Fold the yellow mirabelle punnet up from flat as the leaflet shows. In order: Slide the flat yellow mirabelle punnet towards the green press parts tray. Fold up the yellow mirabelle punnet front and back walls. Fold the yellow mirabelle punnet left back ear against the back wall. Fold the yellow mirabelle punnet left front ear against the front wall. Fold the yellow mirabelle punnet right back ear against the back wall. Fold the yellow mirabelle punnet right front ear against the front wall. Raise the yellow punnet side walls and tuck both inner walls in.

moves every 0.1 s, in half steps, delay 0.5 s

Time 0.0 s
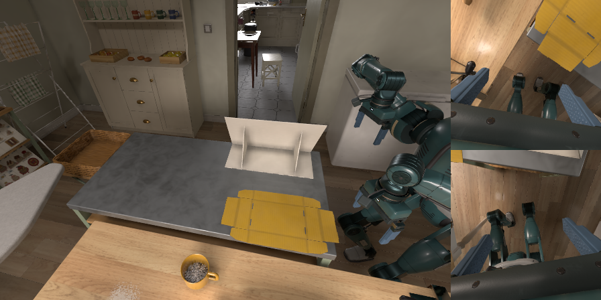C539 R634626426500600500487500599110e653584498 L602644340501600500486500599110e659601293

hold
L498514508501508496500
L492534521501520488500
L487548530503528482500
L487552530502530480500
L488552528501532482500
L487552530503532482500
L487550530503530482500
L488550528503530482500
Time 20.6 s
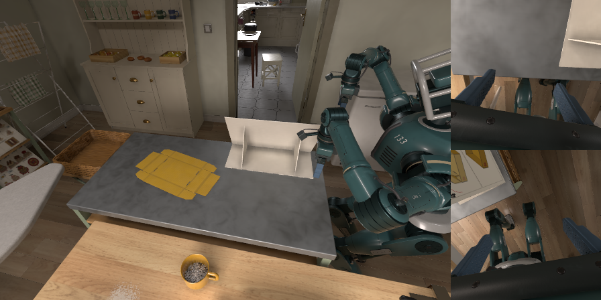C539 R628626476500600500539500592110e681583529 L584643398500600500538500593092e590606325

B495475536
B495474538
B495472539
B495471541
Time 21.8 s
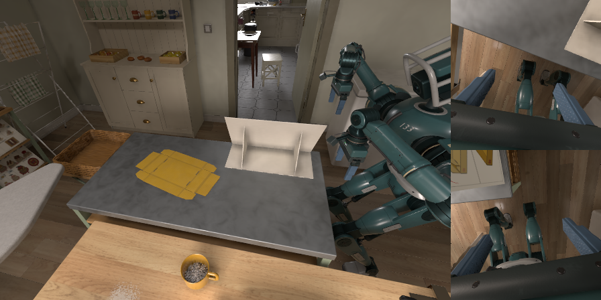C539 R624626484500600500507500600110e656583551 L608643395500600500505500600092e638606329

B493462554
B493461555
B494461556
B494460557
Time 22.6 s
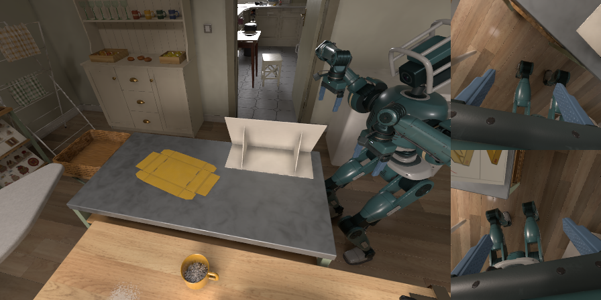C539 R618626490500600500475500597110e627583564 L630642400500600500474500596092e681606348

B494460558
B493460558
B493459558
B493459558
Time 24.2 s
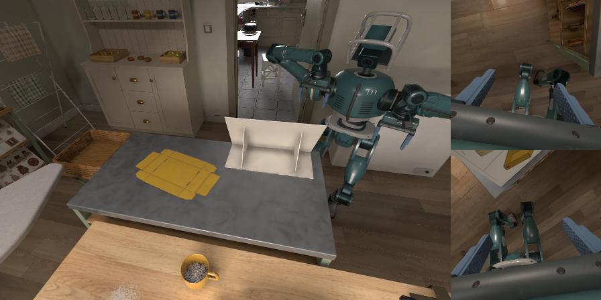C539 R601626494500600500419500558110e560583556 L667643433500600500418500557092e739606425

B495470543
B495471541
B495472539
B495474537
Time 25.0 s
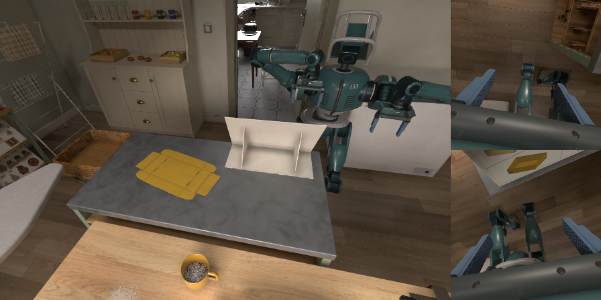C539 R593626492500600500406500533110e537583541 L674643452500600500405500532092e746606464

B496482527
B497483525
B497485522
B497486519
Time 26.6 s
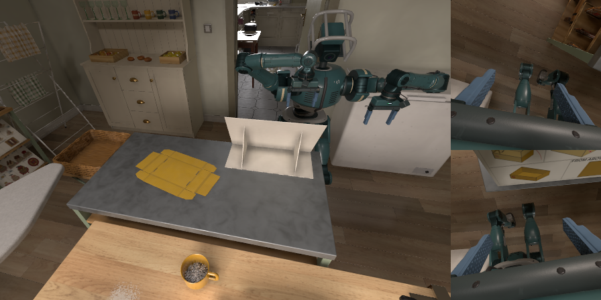C539 R588626489500600500400500509110e522583524 L676643471500600500400500507092e743606497

B500495500
B499494500
B499493500
B499491500
B500489500
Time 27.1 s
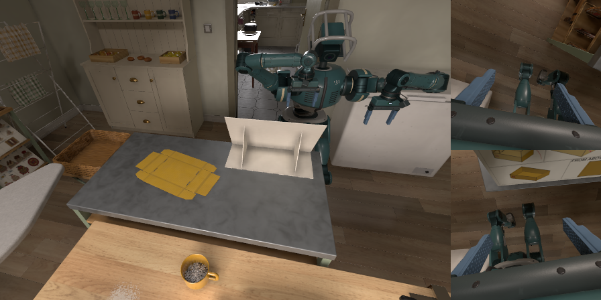C539 R587626489500600500400500509110e521583524 L675643470500600500400500508092e742606497

B499488500
B499486500
B499484500
B499483500
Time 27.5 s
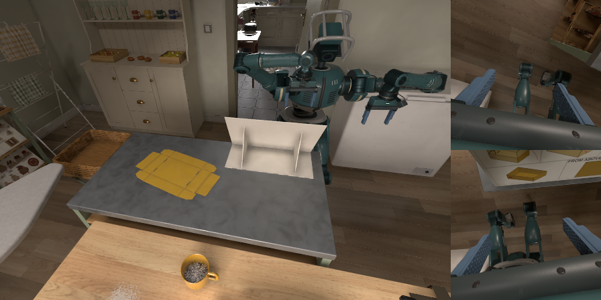C539 R585626490500600499400500509110e518583524 L673643471500600500400500508092e739606498

B499482500
B499481500
B498479500
B498477500
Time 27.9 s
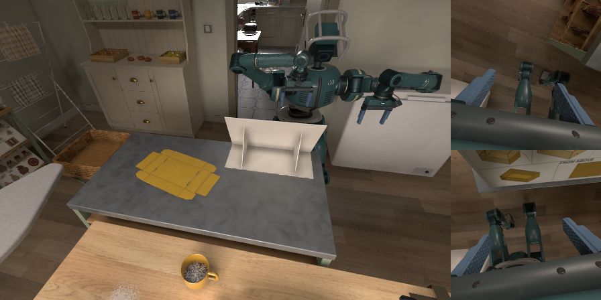C539 R579626490500600499400500509110e512583525 L667643472500600500400500508092e733606499

B498476500
B499475500
B498474500
B498472500
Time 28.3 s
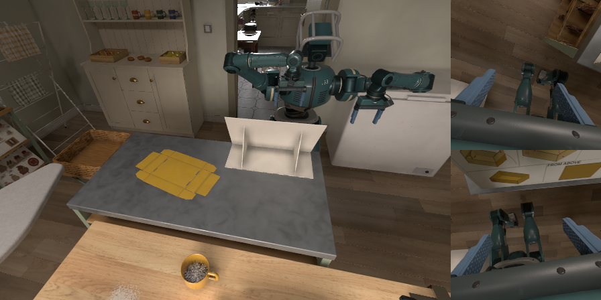C539 R571626492500600500400500509110e503583526 L659643473500600500400500508092e725606500

B498471500
B498470500
B498469500
B498468500
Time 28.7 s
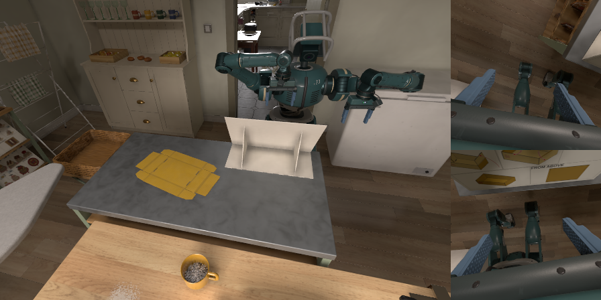C539 R560626493500600500400500509110e493583528 L648643475500600500400500508092e714606502

B498467499
B498466499
B497465500
B497464500
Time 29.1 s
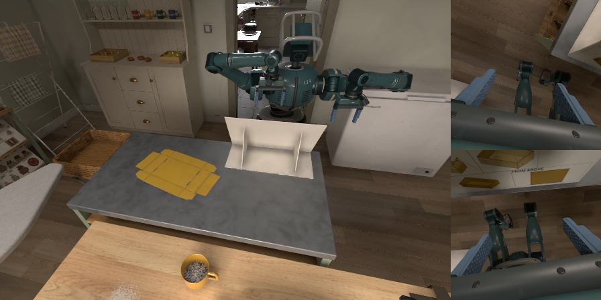C539 R547626495500600500400500509110e479583530 L635643476500600500400500508092e701606504

B497463500
B498463500
B498463500
B497462500
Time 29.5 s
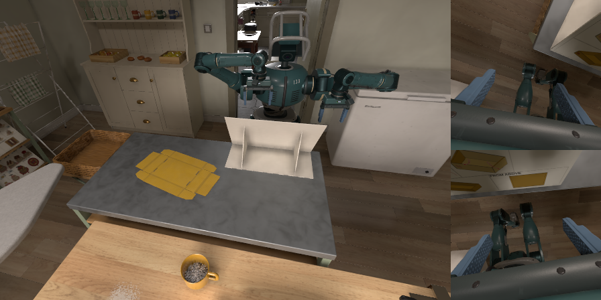C539 R532626497500600500400500509110e465583532 L621643479500600500400500508092e686606506

B497461500
B497460500
B498460500
B498460500
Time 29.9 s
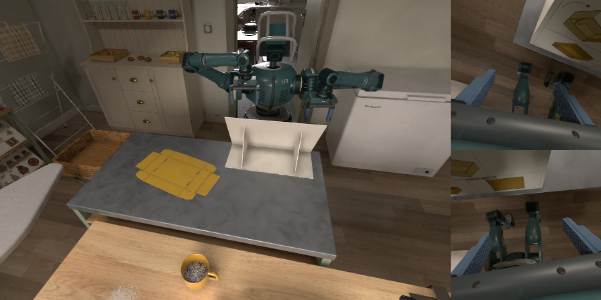C539 R516626500500600500400500509110e448583535 L604643481500600500400500508092e670606508

B497460500
B497460500
B497459500
B497459499
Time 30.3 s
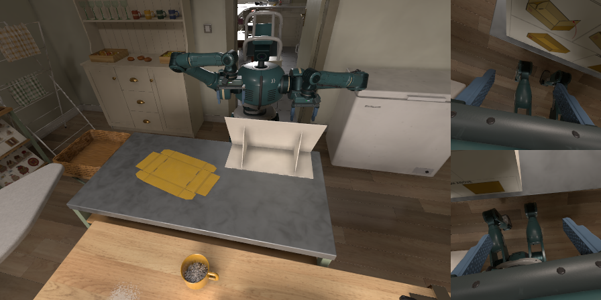C539 R499626502500600500400500509110e431583538 L587643484500600500400500508092e652606511

B497459499
B497460500
B497460500
B497460500
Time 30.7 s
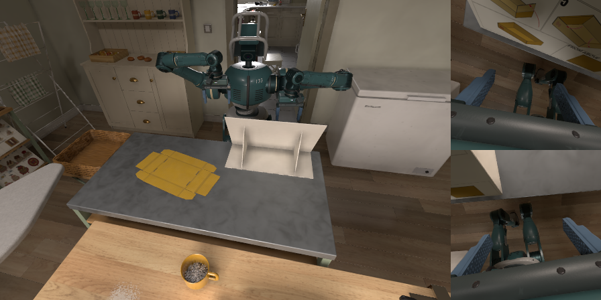C539 R482626505500600499400500509110e413583540 L570642486500600500400500508092e635606513

B498459500
B498460500
B497461500
B497461500
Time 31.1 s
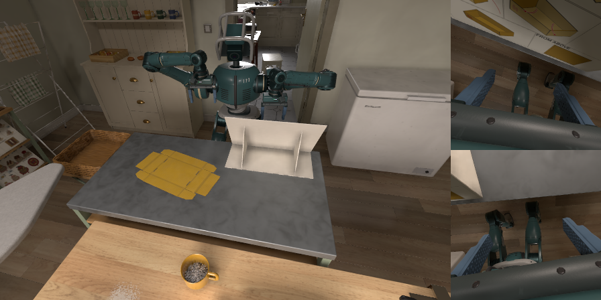C539 R464626508500600500400500509110e396583543 L552643489500600500400500508092e617606516

B497461500
B498462500
B498463500
B497464500
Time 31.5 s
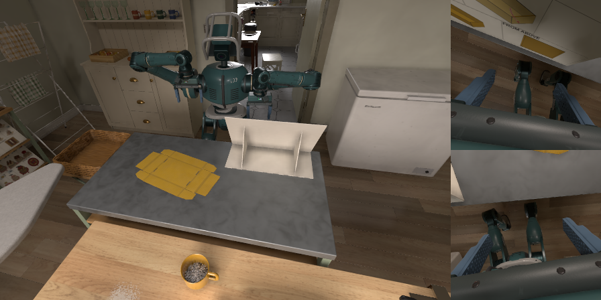C539 R446626510500600500400500509110e378583546 L534643492500600500400500508092e599606519

B497465500
B498465500
B498465499
B498467499
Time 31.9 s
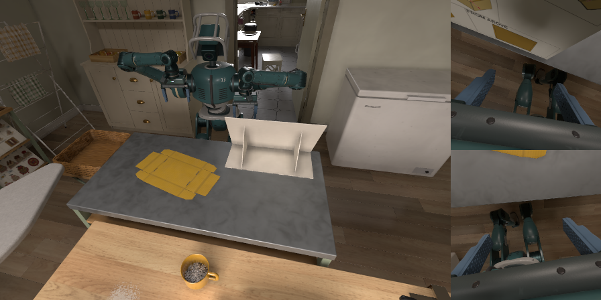C539 R429626513500600500400500509110e361583548 L517643494500600500400500508092e583606521

B498468500
B498469500
B497470500
B498471500
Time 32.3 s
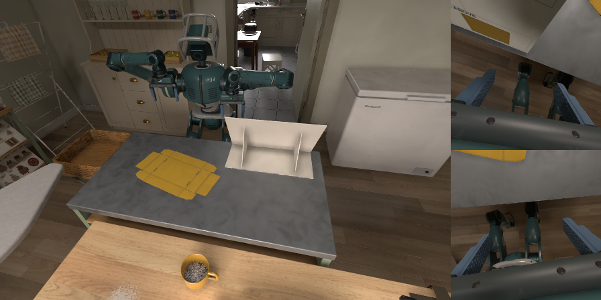C539 R414626515500600500400500509110e346583551 L502643497500600500400500508092e567606523

B498473500
B498474500
B498475500
B499476500
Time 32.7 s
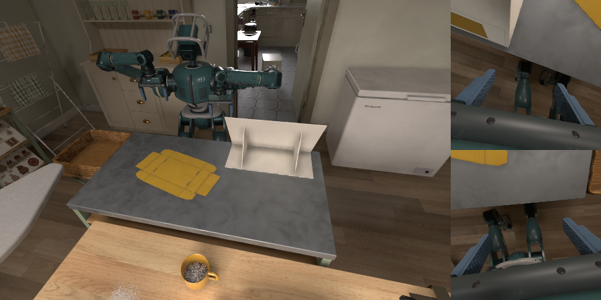C539 R400626518500600500400500509110e332583553 L488643499500600500400500508092e554606525

B499477500
B498479500
B498480500
B499482500
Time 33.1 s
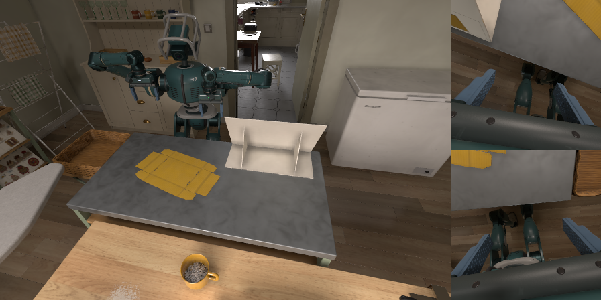C539 R388626520500600500400500509110e321583555 L476643501500600500400500508092e542606527

B499483500
B499485500
B499486500
B499488500
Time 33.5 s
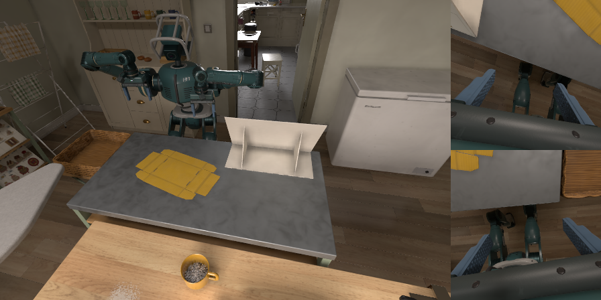C539 R378626521500600500400500509110e312583556 L466643502500600500400500508092e533606529

B499489500
B500491500
B500493500
B500494500
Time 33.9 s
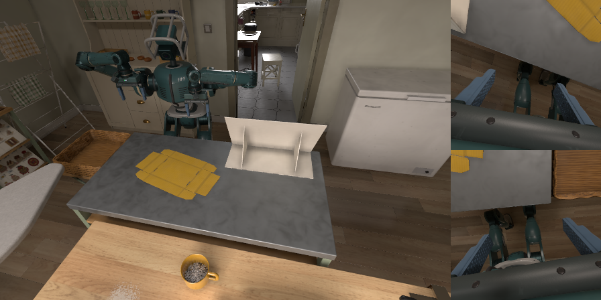C539 R371626522500600499400500509110e305583557 L459642503500600500400500508092e526606530

B499496500
B499497500
hold
hold
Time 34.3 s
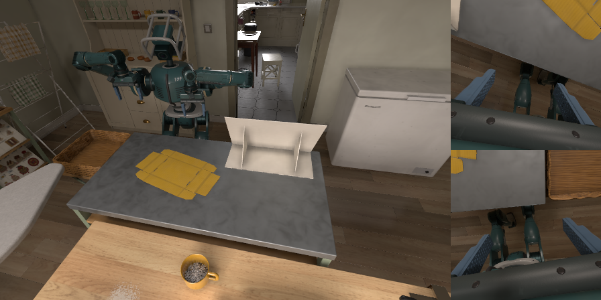C539 R367626523500600499400500509110e301583558 L455642504500600500400500508092e522606530

hold
hold
hold
R508520467493504504460 L506512458492500498460
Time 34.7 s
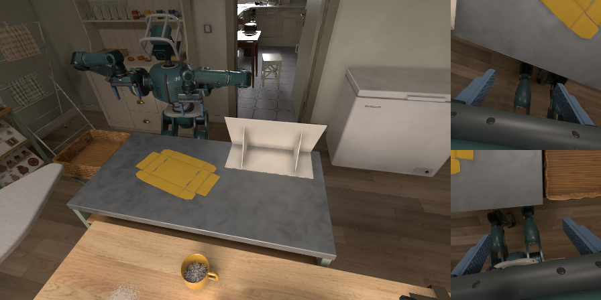C539 R365626523500600500400500509110e299583558 L453643504500600500400500508092e520606531

R513538433488508507460 L512524414485502496460
R517546420485510508460 L513530396483504495460
R516544423483512508460e535494464 L512530399481502494460
R515542425483510510460e537494465 L514528402481502494460
R516542423483510510460e540498462 L512528399481504494460
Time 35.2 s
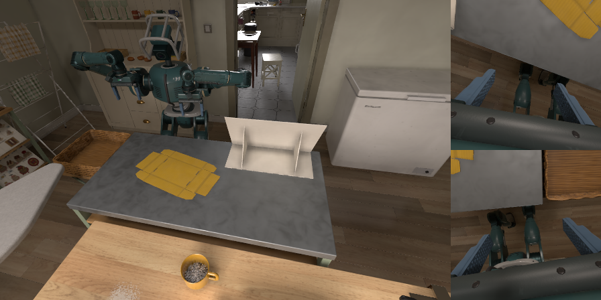C539 R366628521499600497401499511106e300583557 L454643501501600497400501508087e520607530

R516546421483510508460e541504460 L513530398481504494467
R514544421483510508460e543506458 L513528398480502496500
R514542423483510508466e545508459 L513526398480502496500
R516542423483510510500 L513526398479502494500
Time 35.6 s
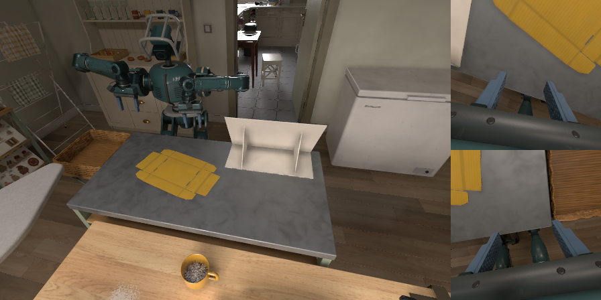C539 R369638504491599486402494519070e308583548 L457650479505599485401506509051e517610526

R516544421483512510500 L512528399479502494500
R514544421483512508500 L512528399481504494500
R514542423483510508500 L512526399481504494500
R516542423483510508500 L512526399481502494500
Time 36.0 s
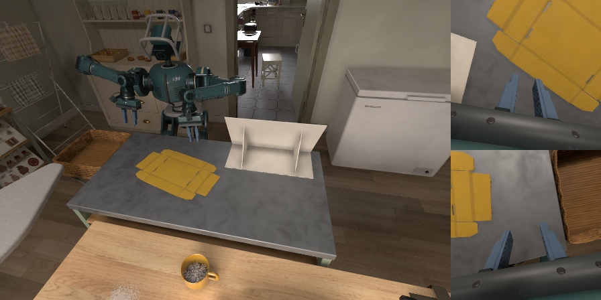C539 R372647487484596476404490527034e318584539 L460656457507596472401511510018e512613521

R516542423483510510500 L512526399480502496500
R514544423483510510500 L513526398478502496500
R514542423483510508500 L512526399479502494500
R513544427483510508500 L511528403481504494500
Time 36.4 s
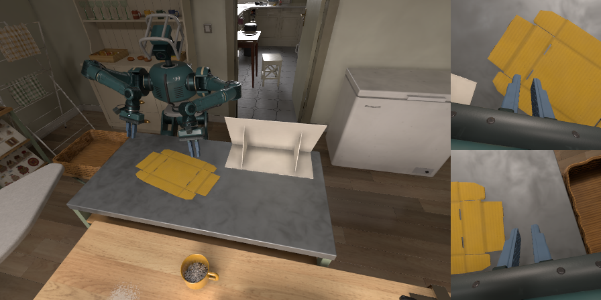C539 R375657470475591467407487536018e329589530 L463662435511590459402517510018e504617515

R503556445488506507500e548542478 L509544419485504496500
R495562465493504504500 L507556440490502497500
R494538484496502501500 L503538468494500498500
R499514496 L501512490
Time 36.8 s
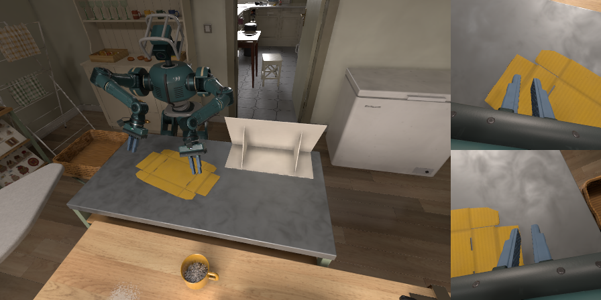C539 R379667453466584459411486544018e342597522 L466668413514583447403522509018e492622509

hold
L501500498
R498500499
hold
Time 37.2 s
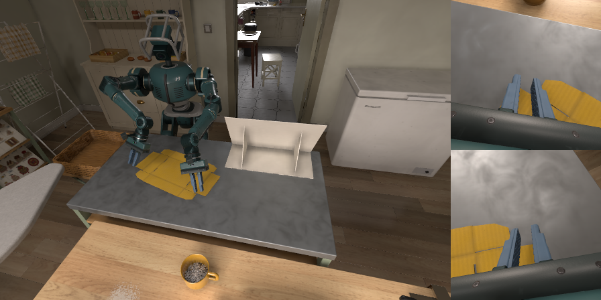C539 R379678445461581455414486548018e349605518 L467678400515579441403524509018e478630505

hold
hold
R499522502498500501500 L502522499498502501500
R499542504e498524493 L506542495496502501500
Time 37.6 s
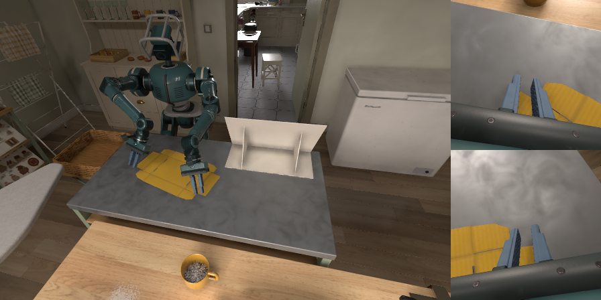C539 R379678445462580455414486548018e349605518 L468678400515579440403525508018e478630505

R503536503498498501500e494528492 L506538500
R506516502e495520494 L500518506
R506510502
R506510502502500499500 L498512506
hold
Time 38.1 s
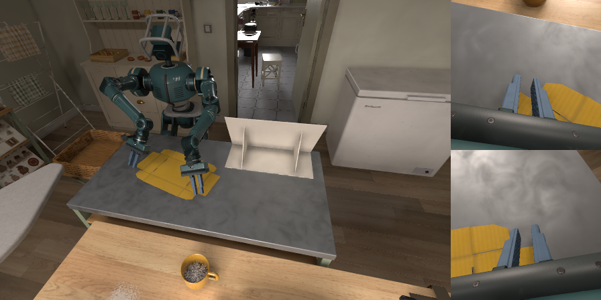C539 R378681445461580454414486548018e349608517 L468681400514578439403524509018e479632506

hold
R515510504 L496512513
R523510509504498499500 L492510527506502500500
R514510508510492495500 L494512542511500499500
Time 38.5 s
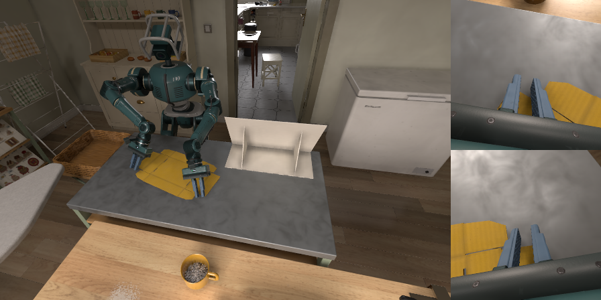C539 R379683446461579452414486548018e348610517 L468683400514577437403524508017e481633506

R495512509515486492500 L498512551517498499500
R483512508517484492500 L498512558521498498500
R475510507519484493500 L496512557521498498500
R469510508520484495500 L496512557521496498500
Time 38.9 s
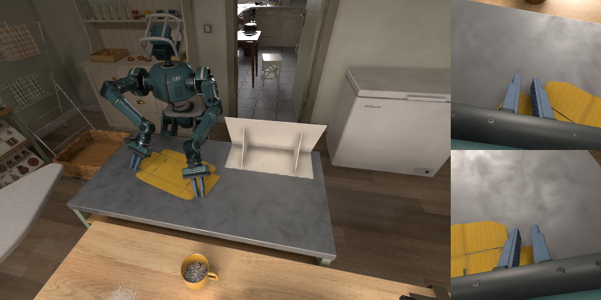C539 R379683446460578452414486549017e349610517 L468683401514576437403524508017e484632506

R467510505518486495500 L496512557521496498500
R470510504518486497500 L494512557520496497500e515486506
R470510502517486499500 L494512557520496497500e515486506
R470510502517486499500 L494514557520496497500e513488506
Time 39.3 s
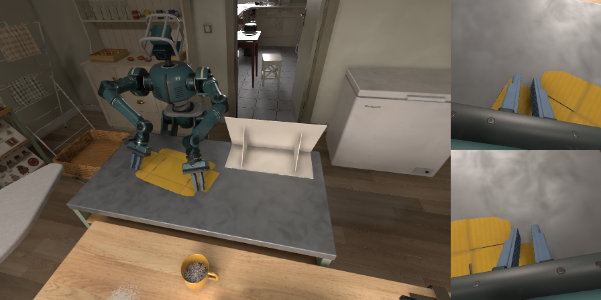C539 R379683446469584456409487539019e342609517 L467683411515582445403524509017e492629509

R470510502519486499500 L494512558520498497500e515494506
R472510502519486499500 L491514560521498498500e511494505
R475510501518486501500 L491514560520496497500e511496505
R477510502516486501500 L490514562520492497500
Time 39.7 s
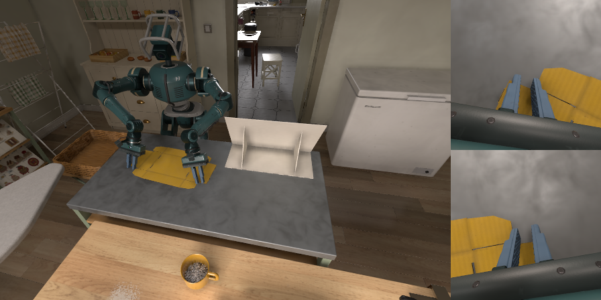C539 R374684448478590463404488527019e335610518 L466683423518588456403524509017e496626510

R478510504516486503500 L490514562520488497500
R478510504518486503500 L490514562521484498500
R480510505518486503500 L491516560520482497500
R484510504 L495516540513488498500
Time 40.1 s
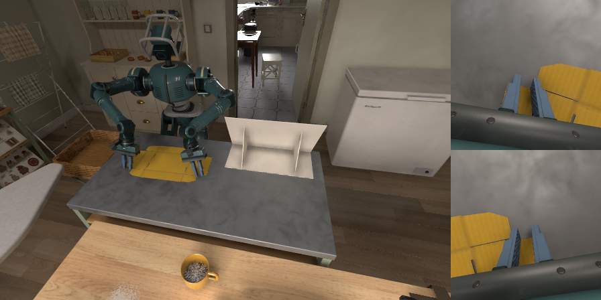C539 R369684448484595473402488515019e332612519 L464684435519593467403524510017e499624512

L499514518
R493508502503500503500
hold
hold
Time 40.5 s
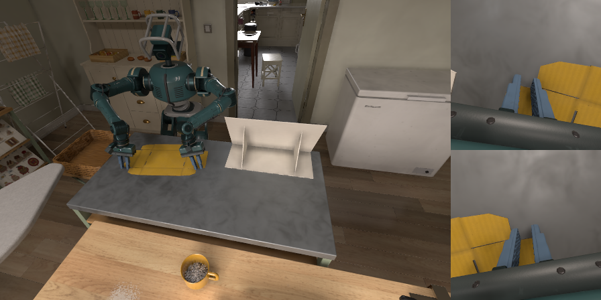C539 R366685449487598483401487502019e332615518 L462683447523595481403524503017e500623512

R495478496 L502482499
R496452499 L509456492502500501500
R522456531504498499500 L531458465496500505500
R545484569509500498500 L548482441493500510500
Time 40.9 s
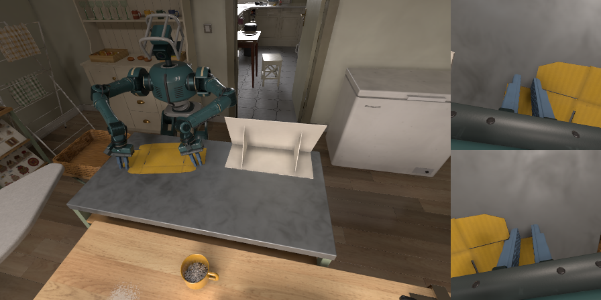C539 R365685449487598486401487500019e332615518 L461684451524596484403524500017e500623512

R555500583509500496500 L522500429489502516500
R557500585510500495500e491476510 L480500434486502519500
R559500586512502495500 L436498456487502515500
R563500585514502496500 L410498478490502512500
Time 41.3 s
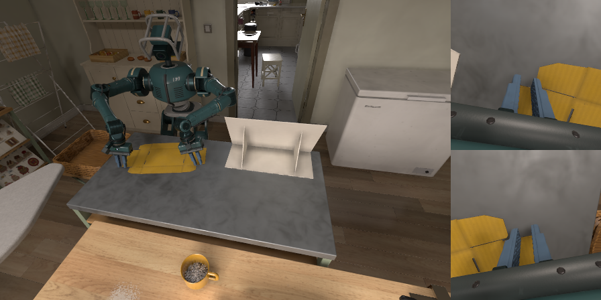C539 R365678450487598487401486500018e331611519 L463678449523596485403523501018e501620513

R564502583512500495500 L398500491493502510500
R566500581512500495500 L399500498493502508500
R569500578514502496500 L399500502
R573500573514502494500 L403500505496500505500
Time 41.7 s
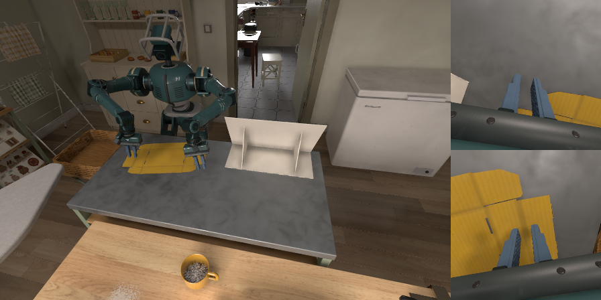C539 R377678467490599493401490499018e329607521 L464677435512597477401512500018e496623510

R576502568514502494500 L402500507496500505500
R579502564514500494500e547502489 L404500508496500505500
R576508555514500494500e549506489 L408508509496502505500
R569512543512502493500 L421514508496502505500
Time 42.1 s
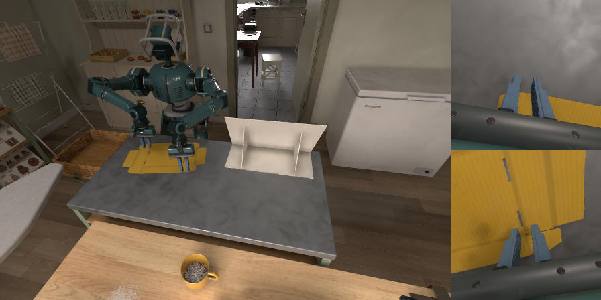C539 R391678485493600502400493499018e333605521 L443677433505596472400505501018e484623507

R541510524 L453512505
R514504508502500499500
hold
hold
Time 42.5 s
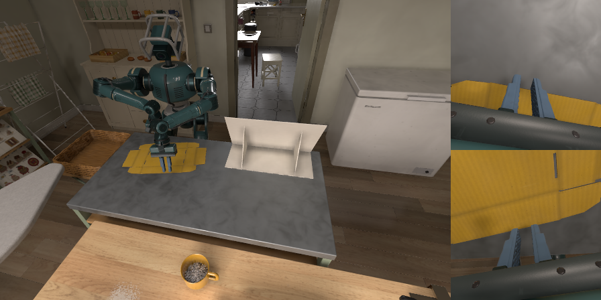C539 R408678500497599513400497499018e342606518 L422677435502595470400502500018e471624505

R498500499
hold
hold
R498500499
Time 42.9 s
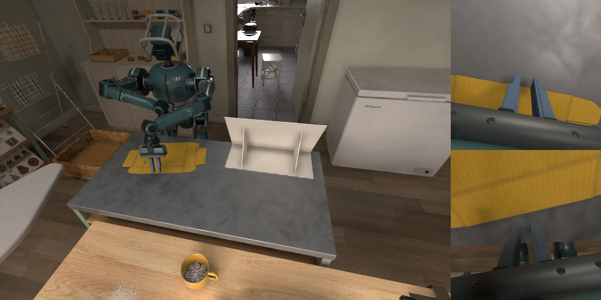C539 R416680505500599517400500500018e346608517 L413679435500595469400500501018e467625505

hold
hold
hold
R502514501 L501512498
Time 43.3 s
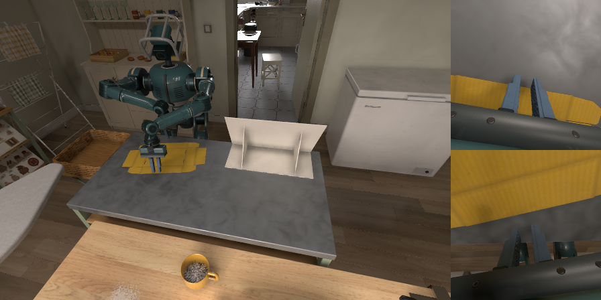C539 R416680505500599517400500500018e346608517 L413679435500595469400500501018e467625505

R502526499 L501524496500498500500
R502532499 L504530495
R502530499 L504528495
R502518501 L502518499
hold
